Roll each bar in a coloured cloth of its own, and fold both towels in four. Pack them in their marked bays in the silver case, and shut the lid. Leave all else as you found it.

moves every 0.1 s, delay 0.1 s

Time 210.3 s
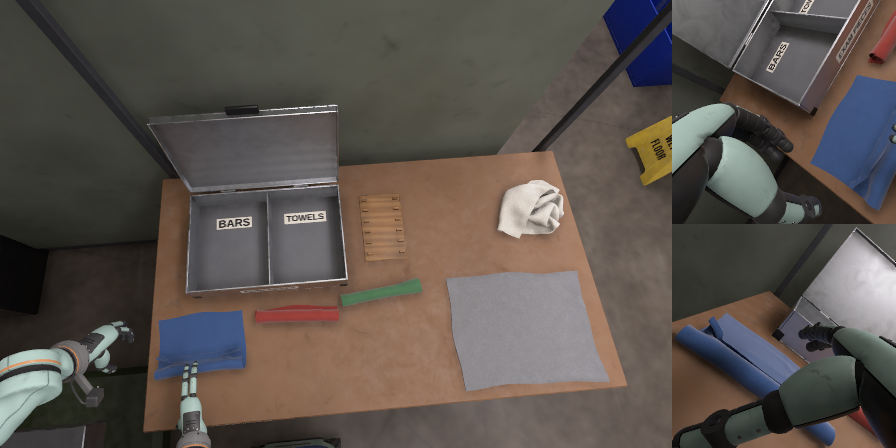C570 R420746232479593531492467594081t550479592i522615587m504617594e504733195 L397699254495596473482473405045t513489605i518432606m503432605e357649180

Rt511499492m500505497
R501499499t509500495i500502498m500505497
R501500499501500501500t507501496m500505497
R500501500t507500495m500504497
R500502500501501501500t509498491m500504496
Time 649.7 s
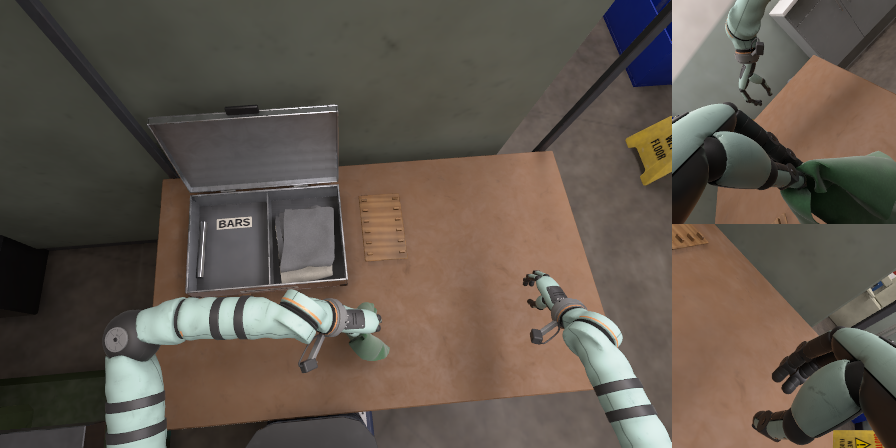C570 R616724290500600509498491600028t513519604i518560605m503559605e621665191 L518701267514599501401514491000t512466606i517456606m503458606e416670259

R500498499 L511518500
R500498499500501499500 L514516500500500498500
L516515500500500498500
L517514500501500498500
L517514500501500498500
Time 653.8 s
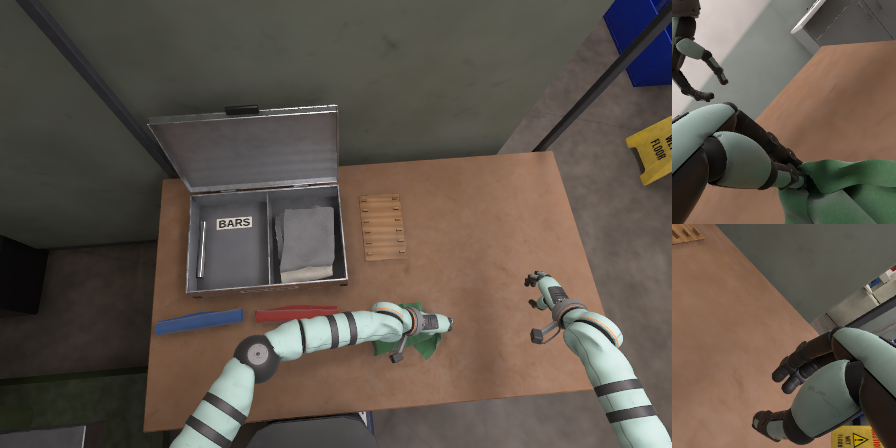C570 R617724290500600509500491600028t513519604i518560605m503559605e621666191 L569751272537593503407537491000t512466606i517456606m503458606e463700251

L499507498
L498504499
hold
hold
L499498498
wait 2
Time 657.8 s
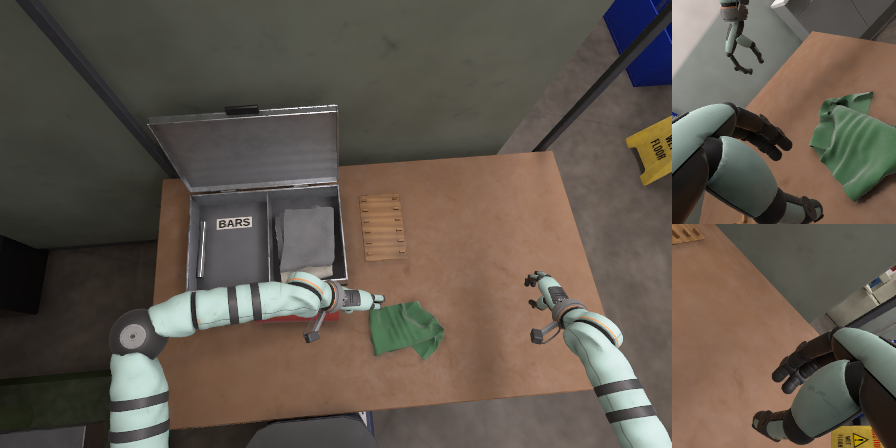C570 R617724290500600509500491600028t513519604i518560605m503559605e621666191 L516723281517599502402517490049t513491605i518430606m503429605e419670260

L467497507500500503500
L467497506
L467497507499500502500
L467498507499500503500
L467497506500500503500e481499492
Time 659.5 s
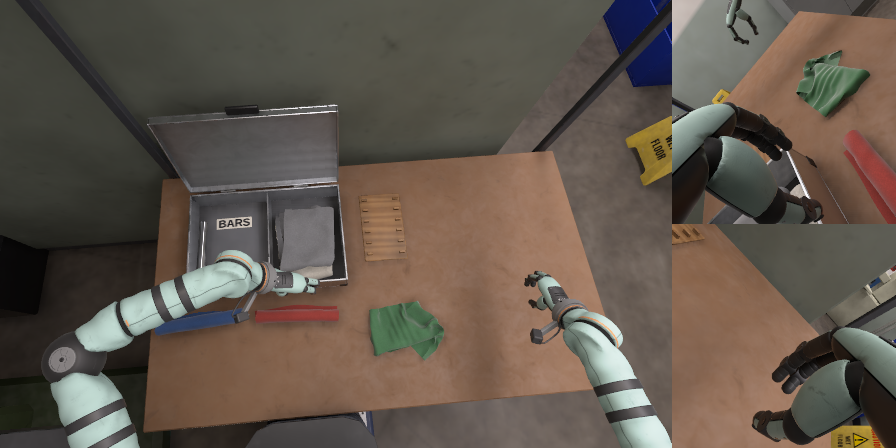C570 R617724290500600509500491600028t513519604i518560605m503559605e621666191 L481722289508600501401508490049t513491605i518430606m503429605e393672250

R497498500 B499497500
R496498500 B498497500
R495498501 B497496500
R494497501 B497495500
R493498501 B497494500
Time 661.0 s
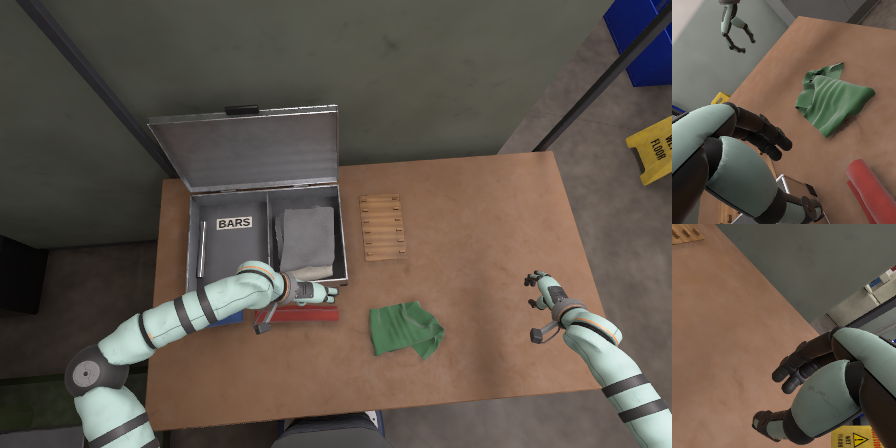C570 R617724290500600508500492600028t513519604i518560605m503559605e632663193 L492722284508600501401508490049t513491605i518430606m503429605e404672245

R487498505 B493488500
R486498505 B492488500
R485498505 L499499499 B492487500
R485497505 B492487500
R486498506 B492487500
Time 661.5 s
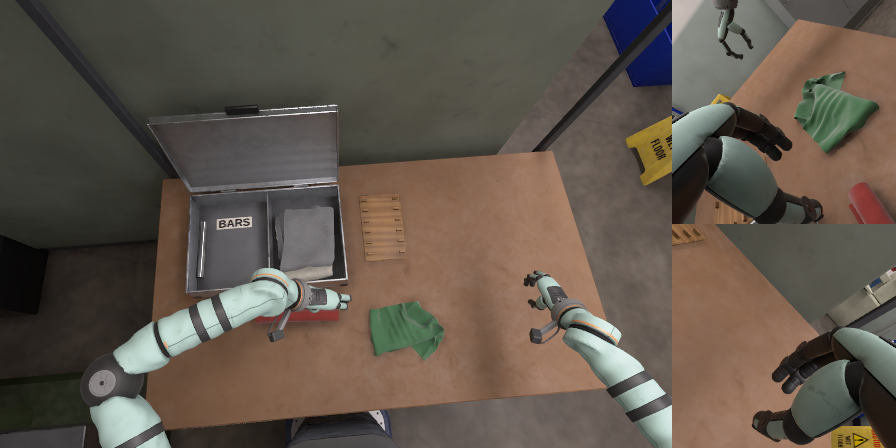C570 R616724290500600509500491600028t513519604i518560605m503559605e638661195 L500722280508600501401508490049t513491605i518430606m503429605e411672241

R485498506 B492486500
R484498506 B491486500
R485499506 B491486500
R484498506 B491486500
R484498506 B491486500
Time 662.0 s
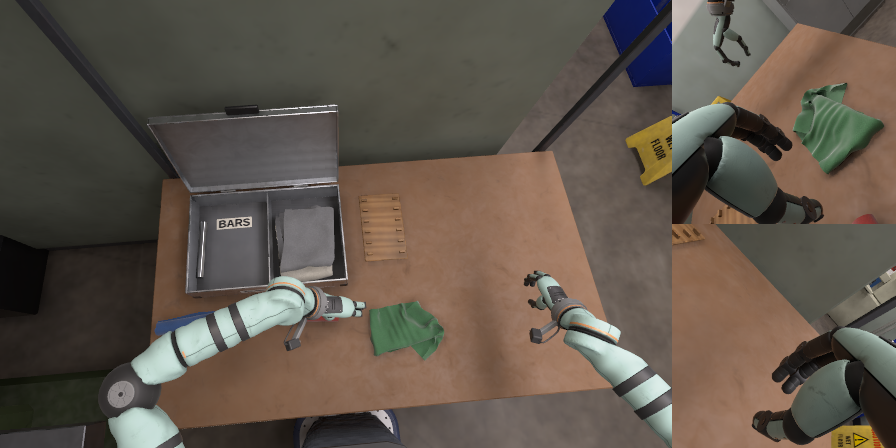C570 R617724290500600508500492600028t513519604i518560605m503559605e645659198 L508722276508600501401508490049t513491605i518430606m503429605e419672237

R484498506 B492485500
R484498507 B492485500
R485498507 B491486500
R484498506 B491486500
R483497505 B491486500
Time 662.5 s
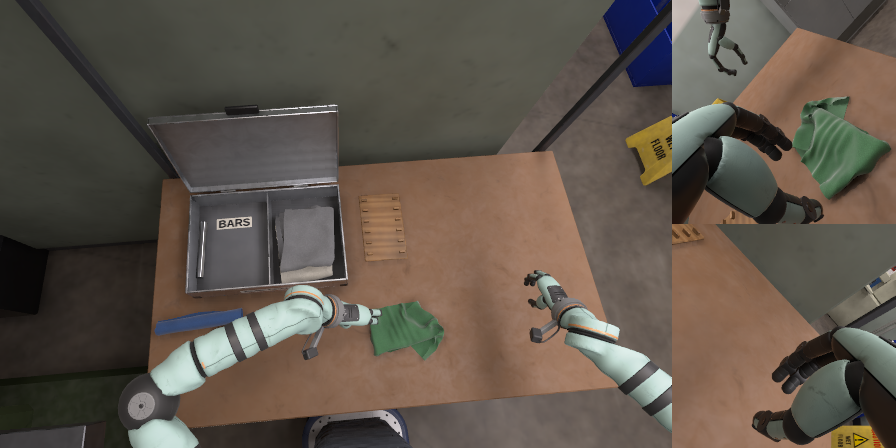C570 R617725290500600508500492600028t513519604i518560605m503559605e651657202 L516722272508600501401508490049t513491605i518430606m503429605e428672233

R484497506 B491486500
R485498506 B491486500
R485499506e492495515 B492486500
R485499506e491494515 B492486500
R485498506 B492487500
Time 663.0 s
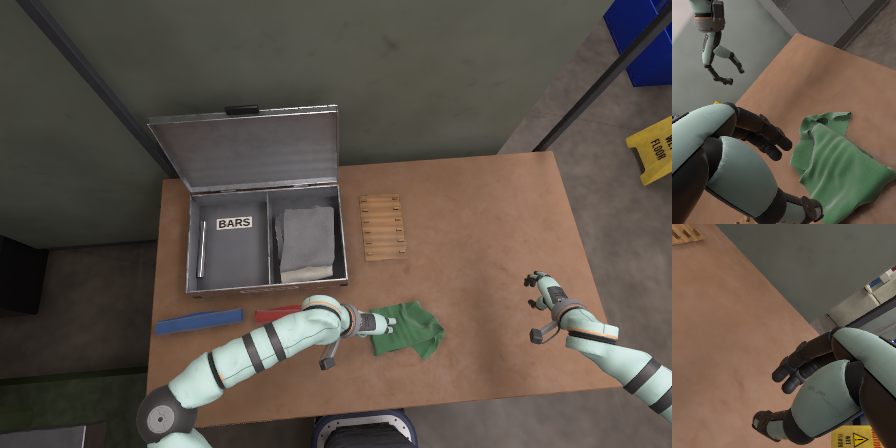C570 R617724290500600508500492600028t513519604i518560605m503559605e656655205 L524722268508600501401508490049t513491605i518430606m503429605e436672229

R486498505 B492487500
R485497505 B492487500
R486498505 B493488500
R487498505 B493488500
R487498505 B493489500
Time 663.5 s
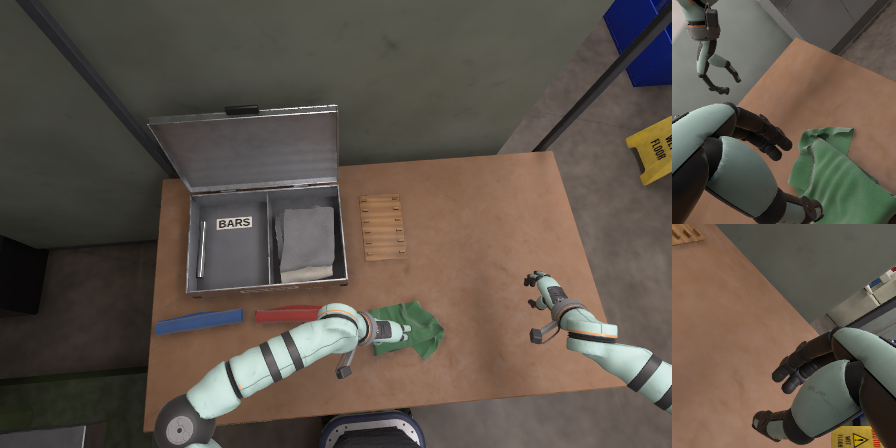C570 R617724290500600508500492600028t513519604i518560605m503559605e659654208 L532722264508600501401508490049t513491605i518430606m503429605e443672226

R488498504 B493490500
R488498504 B494490500
R489498503 B494490500
R490498503 B494491500
R491498503 B495491500
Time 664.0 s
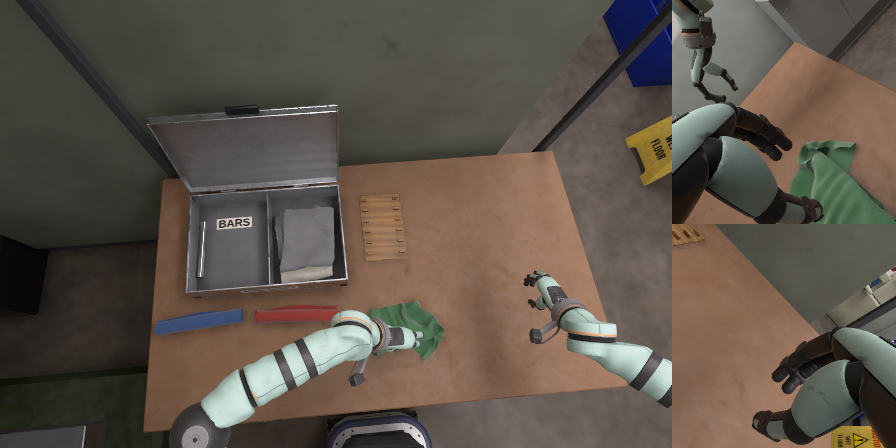C570 R616724290500600508500492600028t513519604i518560605m503559605e661653210 L538722261508600501401509490049t513491605i518430606m503429605e450672222

R491498503 B496492500
R492499503 B496493500
R492499503 B496494500
R493498502 B496494500
R493497501 B496495500
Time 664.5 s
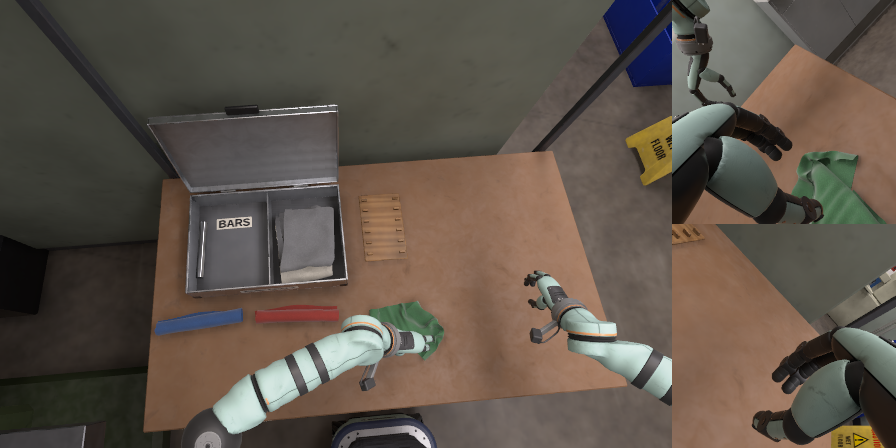C570 R617724290500600508500492600028t513519604i518560605m503559605e663653212 L542722259508600501401508490049t513491605i518430606m503429605e454672220

R495498500 B497496500
R496498500 B498496500
R496498501 B499497500
B499498500
R498499500
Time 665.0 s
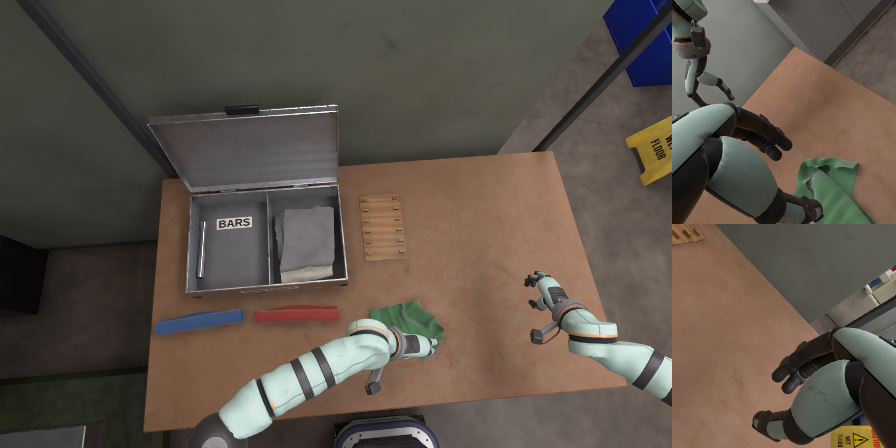C570 R617724290500600508500492600028t513519604i518560605m503559605e664653212 L545722258508600501401508490049t513491605i518430606m503429605e456672219

R498498499
hold
hold
hold
R497499497t500499500m500501500 L500500501t500499500i500501500m500502500
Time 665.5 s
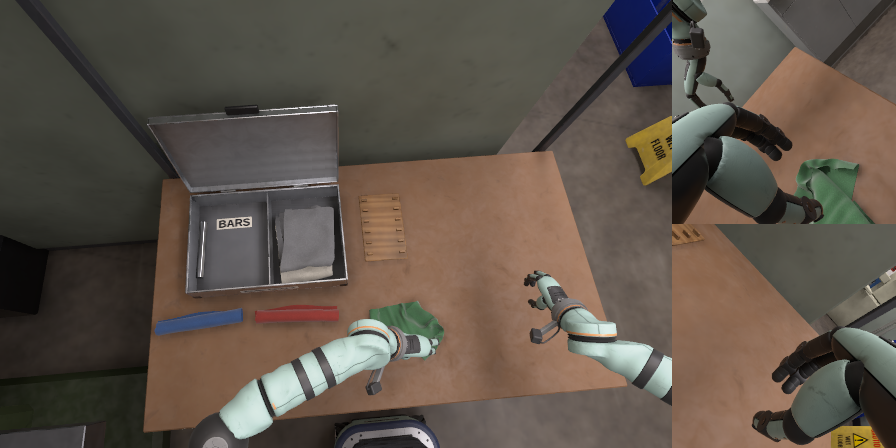C570 R616724290500600509500491600028t513519604i518560605m503559605e664653212 L545722258508600501401509490049t513491605i518430606m503429605e457672219

R494500494 L500501503500500499500t500493500i500507500m500505500
R490502490500501500500 L500503506500501497500t500491500i500510500
R485503486499502500500m500501500 L500506510501501496500t500496500i500505500m500505500
R480504483499502500500 L500509513501501495500t500496500i500504500m500505500
R477505481499502500500 L501510515501502495500t500500499m500503500
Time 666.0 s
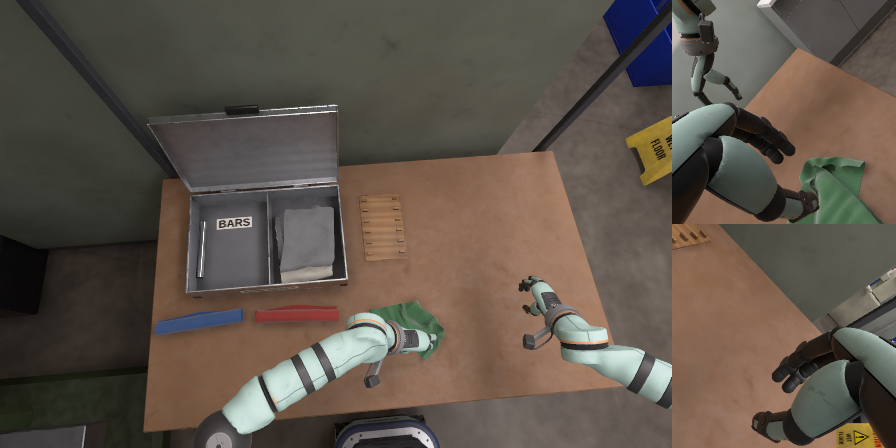C570 R612726286500600508501492600030t513518604i518560605m503560605e663653213 L546724261512599501401512491036t513485605i518438606m503434605e457676220

R476507480499503500500 L502510517501502495500t500492498i500507498m500502499
R477506480499503500500 L501510517500501494500t500498500i500501500m500502500
R477506479499502500500 L501510517501501494500t500493499i500505499m500503499
R476506479499502500500 L502510516501502494500t500502501i500497501m500501501
R475507481499503501500e480498515 L502511514501501495500i500498500m500501500
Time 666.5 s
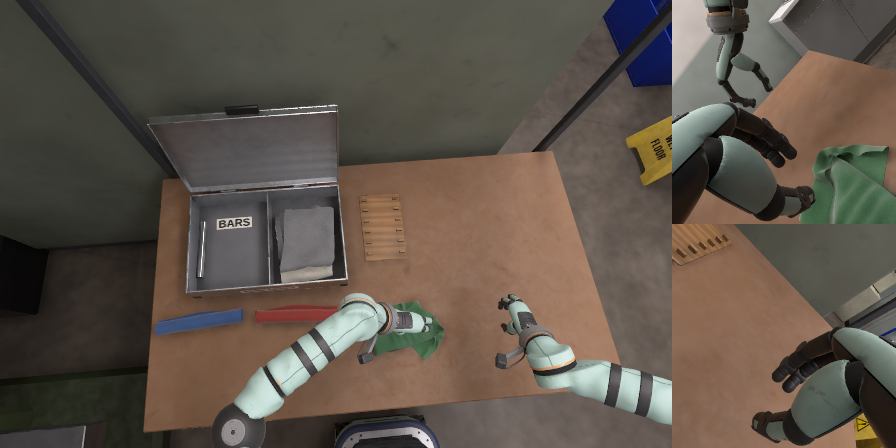C570 R600730276501600507506493600030t513518604i518560605m503561605e657652219 L547730271522597501403522495028t513480604i518441605m503439605e461687222

R475508483499503501500e477498516 L502511512501501495500
R475509484498503500500 L502510510501501495500
R474509486498503500500 L502510508501500496500
R473509487499503500500 L502510506501500496500
R473510487499503500500 L503510505500501496500
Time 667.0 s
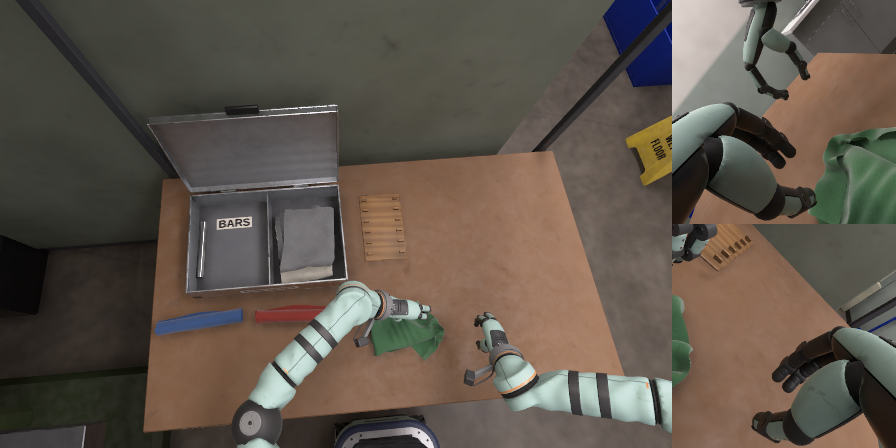C570 R587735267500600504511496599030t513518604i518560605m503561605e645652227 L548736278531595501405531497030t513482605i518439605m503439605e467696223

R474510487498503500500 L503510506500501496500e513518500
R474510487499503500500 L503510506501501496500e514519500
R474510487499503501500 L503510506501500496500e515518499
R474510487499503501500 L503509506501500496500e517516499
R476510487499503500500 L503510505500501496500e518514499
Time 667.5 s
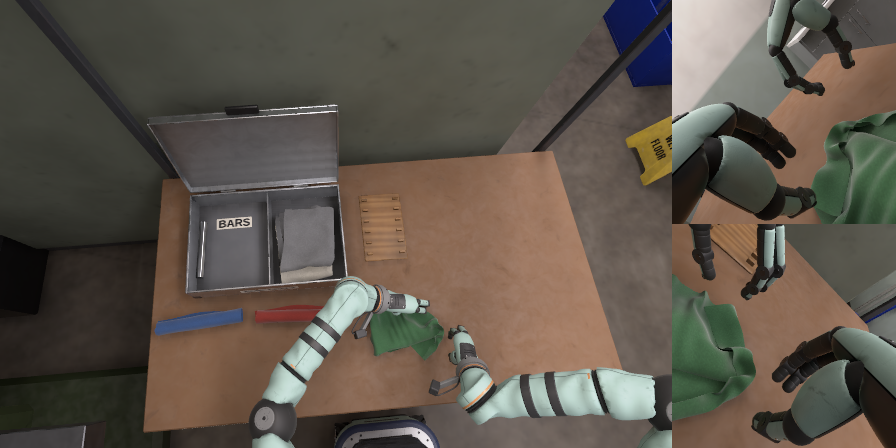C570 R571742260500600502518498598030t513518604i518560605m503561605e627655235 L550743282539592500408539499030t513482605i518439605m503440605e474706223

R478510489499503500500 L503510504500501496500e518512500
R484511493 L502509502e514509499
R490512495 L502508501e511506499
R494511497 L502507499e509504499
R496509498 L501506499
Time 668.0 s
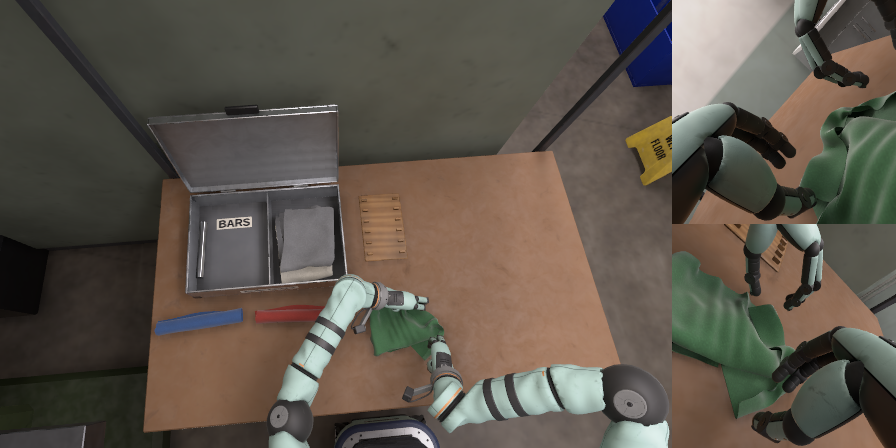C570 R561749255500600500522500598030t513518604i518560605m503561605e614659238 L552749285544590500410544500030t513482605i518439605m503440605e481712222

R498505498 L501503499
R499503498 L500501499
hold
L500499498
hold
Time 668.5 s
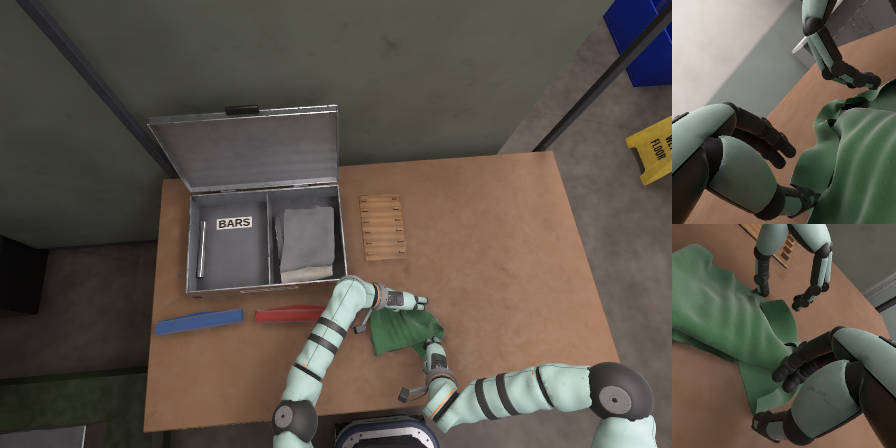C570 R559752255500600500522500598030t513518604i518560605m503561605e612662238 L552751285544590500410544500030t513482605i518439605m503440605e483713222

hold
hold
hold
L501497499
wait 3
R501499499 L500499498
R501500499 L500500498
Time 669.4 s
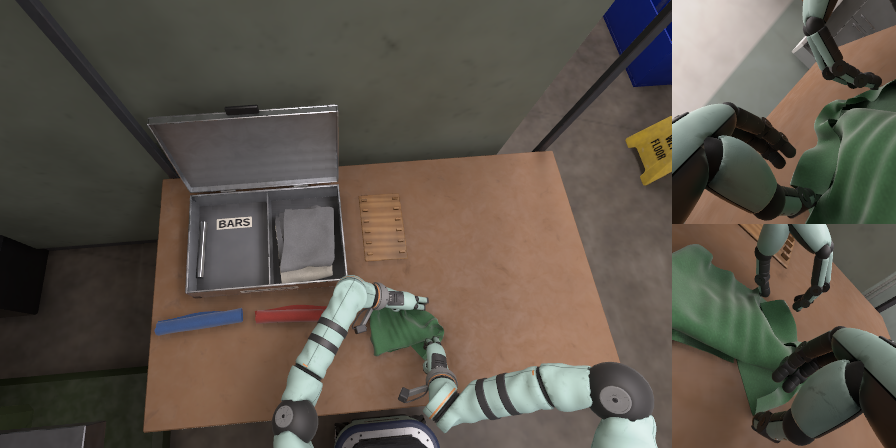C570 R559752255500600500522500598030t513518604i518560605m503561605e612662238 L552751285544590500410544500030t513482605i518439605m503440605e483712222

R500501499 L501501498
R500502499 L501502498
R500504499 L501503498
R500504499 L501503497
R500504499 L502502497
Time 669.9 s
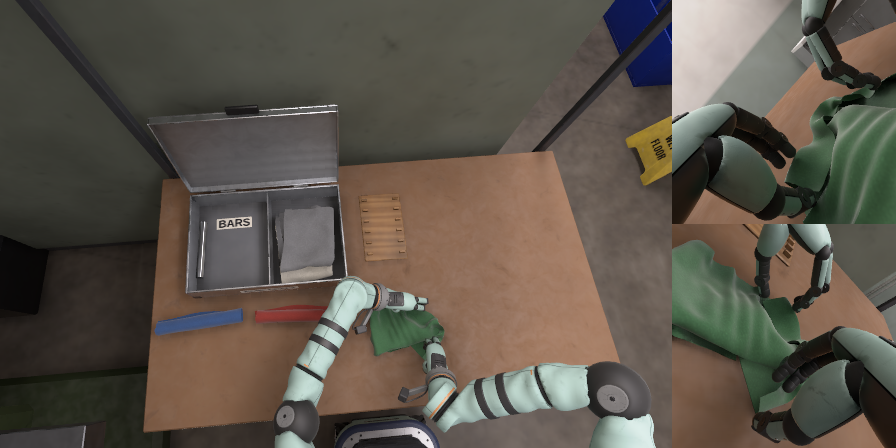C570 R560754255500600500522500598030t513518604i518560605m503561605e612664239 L552753285544590500410544500030t513482605i518439605m503440605e484713222

R500503499 L504501498
R501503499 L505500498
R501503499 L506498498
R500502499 L505498498
R500501499 L504498498
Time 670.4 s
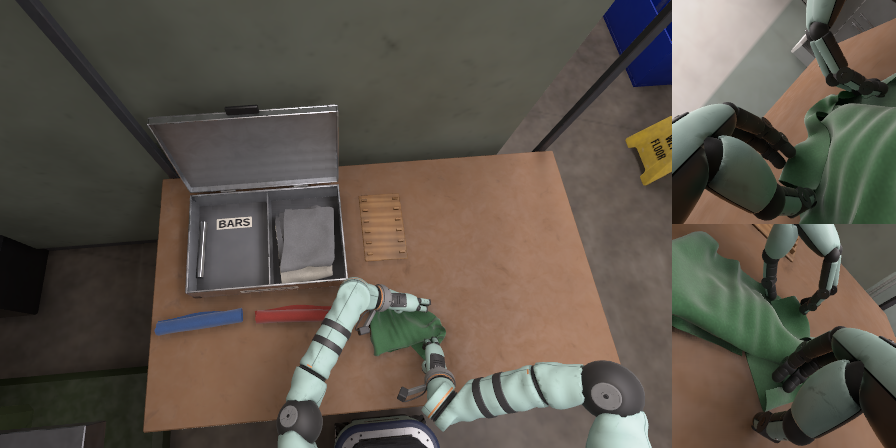C570 R560757255500600500522500598030t513518604i518560605m503561605e611666239 L555754285544590500410544500030t513482605i518439605m503440605e485714222

R500501498 L503498498
L502499498
hold
hold
Rt500502500i500499500m500498500 L499499499500500501500t500496500i500502500m500502500
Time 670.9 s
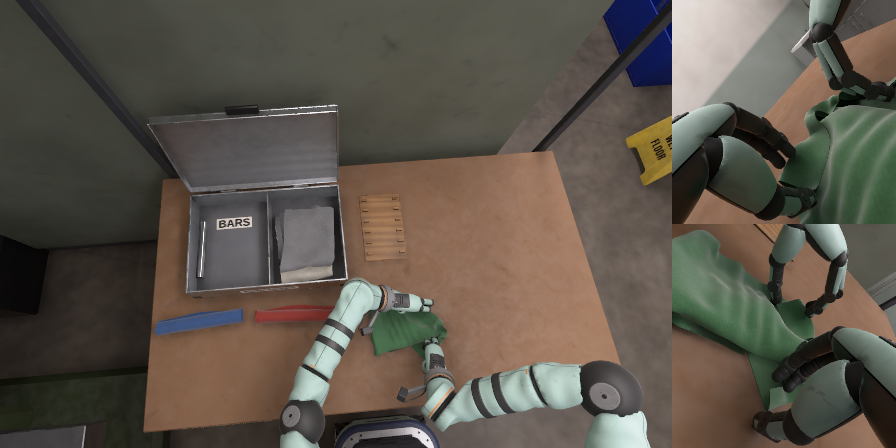C570 R560757255500600501522499598030t513518604i518560605m503561605e611666239 L556754284544590500410544500030t513482605i518439605m503440605e486714222

Rt500505500i500496500m500496500 L499499498500500502500t500494500i500504500m500505500
L498499498500500502500t500494500
Ri500496500m500496500 L498499499500500502500t500495500i500504500m500505500
Rt500505500i500496500m500496500 L499499499500500502500t500495500i500504500m500505500
Rt500505500m500496501 L499500498500500502500t500495500i500504500m500505500
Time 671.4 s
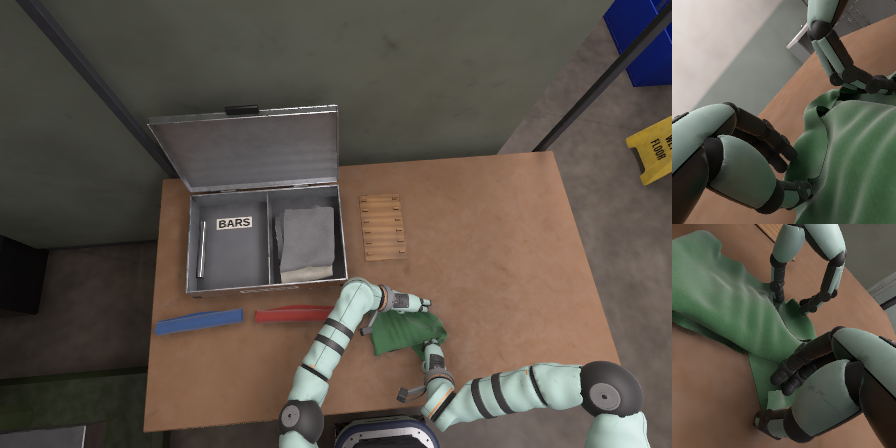C570 R559757255500600500522500598023t512520605i518556605m503556605e611666239 L555755284541591500409541500018t513475605i518444605m503445605e486713222

Rt500506500i500496501m500496501 L498500499500500502500t500495500i500504500m500505500
R501501500t500507499i500496500m500496500 L498500499500500502500t500495500i500504500m500505500
Rt500507499i500495500m500495500 L498499499500500503500t500495500i500504500m500505500
Rt500506500i500494500m500495500 L498499498t500495500i500505500m500505500
Ri500495500m500496500 L498499498500499502500t500494500i500505500m500505500
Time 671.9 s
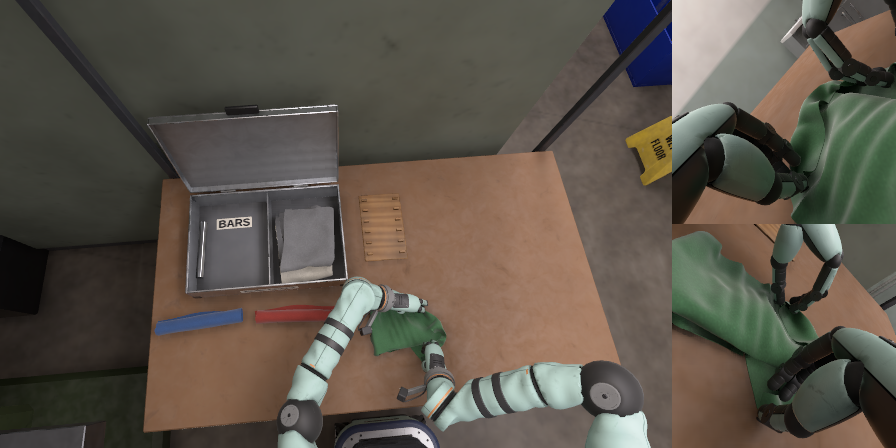C570 R560757255500600500522500598011t512526604i518550605m503550605e611666239 L554756284537593500407537500005t513468605i518450605m503452605e485712222

Rt500505500i500495500m500496500 L498500499500499502500t500494500i500505500m500505500
Rt500506499i500494499m500495500 Lt500494500i500505500m500505500
Rt500507499i500494499 L501498498500501501500t500494499i500505500m500505500
Ri500495499m500495500 L501498499t500495499i500506499m500505500
Rt500506499i500496499m500495500 Li500507498
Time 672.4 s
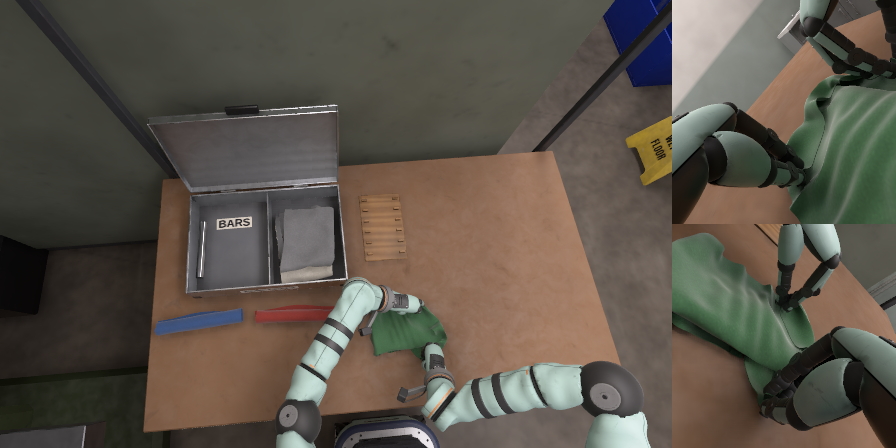C570 R559757255500600500522500598000t512531605i518542605m503543605e611666239 L553756284534594500406534500000t513463605i518455606m503459606e485712223

Rt500506500m500495500 Lt500493498i499505499m500502499
Rt500507500i500496499 Lt501488497i499506498m501503498
Rt501505499i499500500m500499500 Lt501485495i498508497m501504497
Rt501510496i499495498m501496498 Li499508497
Rt501515495i498492497m501494498 Lt500500499i500501499m500498499
